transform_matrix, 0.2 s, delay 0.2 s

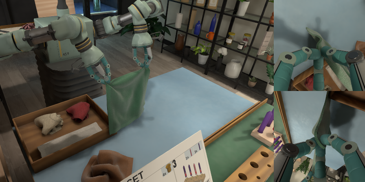R 556 -45 281, 28 40 -87, -94 29 -16, 2, tips 0 -8 148, 13 3 149, -4 5 148. L 535 174 281, 27 2 -96, 96 1 27, 1, tips 0 12 145, 4 -4 142, -6 -6 144. Base. Camera 1206 -419 712, -65 54 -54, 61 79 6
right matrix: -0.190 -0.942 0.277 0.556 -0.866 0.293 0.405 -0.045 -0.462 -0.163 -0.872 0.281; gripper: 0.002; thumb: 0.000 -0.008 0.148; index: 0.013 0.003 0.149; middle: -0.004 0.005 0.148
left matrix: -0.015 0.963 0.268 0.535 1.000 0.010 0.022 0.174 0.019 0.269 -0.963 0.281; gripper: 0.001; thumb: 0.000 0.012 0.145; index: 0.004 -0.004 0.142; middle: -0.006 -0.006 0.144
base: 0.000 0.000 0.000

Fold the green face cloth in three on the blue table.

right matrix: -0.457 -0.836 0.305 0.526 -0.727 0.548 0.413 -0.063 -0.512 -0.033 -0.858 0.312; gripper: 0.019; thumb: 0.000 0.013 0.136; index: -0.015 -0.009 0.131; middle: 0.019 -0.011 0.130
left matrix: -0.016 0.954 0.299 0.519 1.000 0.014 0.009 0.159 0.005 0.299 -0.954 0.313; gripper: 0.000; thumb: 0.000 -0.002 0.138; index: -0.005 0.003 0.135; middle: 0.008 0.004 0.134
